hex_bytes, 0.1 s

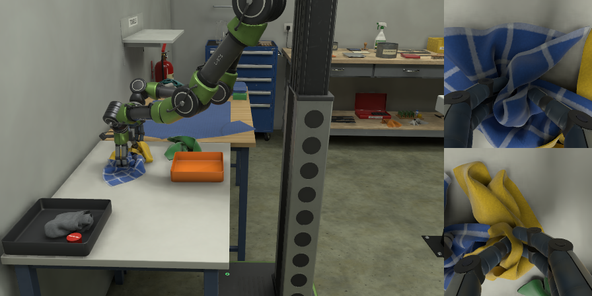R -360 634 1638, 1 100 0, 26 0 96, 0, tips 0 -9 146, 12 2 146, -12 2 146. L -388 662 1507, 0 100 0, -3 0 100, 25, tips 0 22 145, 12 -20 147, -12 -21 147. Base. Camera 686, 0 37 93, 100 -1 0

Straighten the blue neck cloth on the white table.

800800800800800800FEF800800800800800800800800800800800800800800800DF28007EE800800812800800814801800800800
